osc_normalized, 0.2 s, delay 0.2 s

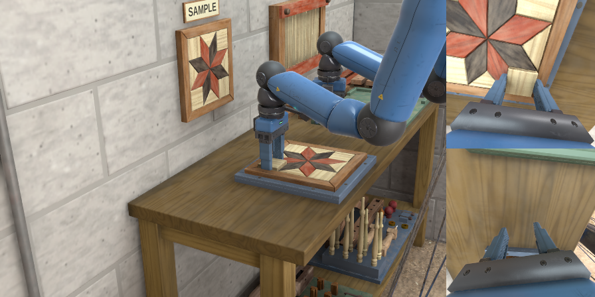R 454 -222 72, 0 0 -100, -97 -26 0, 54. L 485 85 46, 0 0 -100, 0 100 0, 56. Base. Camera -103 1246 580, 50 -79 -36, -85 -52 -4

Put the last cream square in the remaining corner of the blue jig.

[0.000, 0.000, 0.000, 0.000, 0.000, 0.000, -0.14, 0.000, 0.000, 0.000, 0.000, 0.000, 0.000, -0.50, 0.000, 0.000, 0.000]
